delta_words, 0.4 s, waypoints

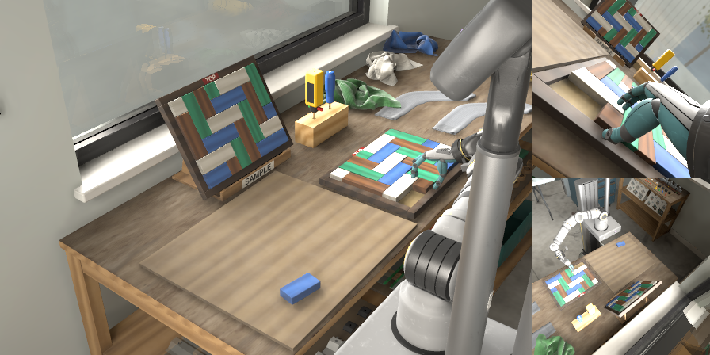R 393 917 1472, -27 96 5, -75 -24 61, 50, tips 13 8 104, 18 71 106, 3 70 105. Base. Camera 959, -2 52 85, 100 3 0

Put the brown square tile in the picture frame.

R up 20 tipaway 0 open 3t499497500i500500500m500500500 B500500500
